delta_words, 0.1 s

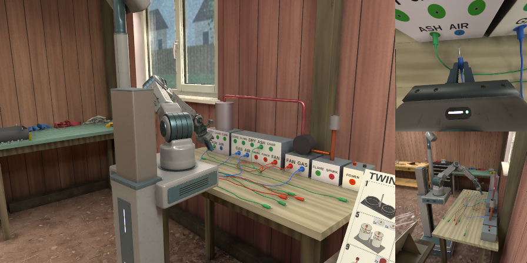R 71 470 1824, 39 86 33, 65 -1 -76, 12. Base. Camera 522, 0 19 98, 100 2 0

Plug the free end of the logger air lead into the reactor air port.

R right 5 down 2 away 3 cw 1 close 4 B500500500
